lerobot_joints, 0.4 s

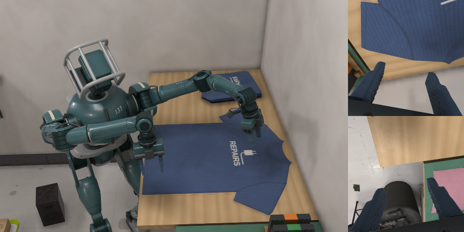R joints 120 3 -94 68 -72 95 -92, 495 37 1039, 20 -2 -98, 38 92 6, 61. L joints 128 49 -119 56 -80 91 -148, 564 485 1041, 22 15 -96, -50 86 2, 61. Torso joints 263. Base. Camera 1467 -380 2079, -71 38 -60, 49 87 -3
{"right_j1.pos": 119.6, "right_j2.pos": 2.5, "right_j3.pos": -94.3, "right_j4.pos": 68.2, "right_j5.pos": -72.3, "right_j6.pos": 94.7, "right_j7.pos": -91.9, "right_grip.pos": 55, "left_j1.pos": 127.6, "left_j2.pos": 49.0, "left_j3.pos": -118.9, "left_j4.pos": 56.0, "left_j5.pos": -80.0, "left_j6.pos": 91.4, "left_j7.pos": -148.0, "left_grip.pos": 55, "t1.pos": 263.0, "forward.pos": 0.0, "left.pos": 0.0, "turn_left.pos": 0.0}

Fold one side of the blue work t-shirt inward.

{"right_j1.pos": 118.9, "right_j2.pos": 2.8, "right_j3.pos": -96.0, "right_j4.pos": 76.5, "right_j5.pos": -70.5, "right_j6.pos": 92.3, "right_j7.pos": -67.9, "right_grip.pos": 55, "left_j1.pos": 124.7, "left_j2.pos": 51.3, "left_j3.pos": -120.2, "left_j4.pos": 57.0, "left_j5.pos": -83.1, "left_j6.pos": 86.3, "left_j7.pos": -143.6, "left_grip.pos": 55, "t1.pos": 263.0, "forward.pos": -0.1, "left.pos": 0.0, "turn_left.pos": 0.0}
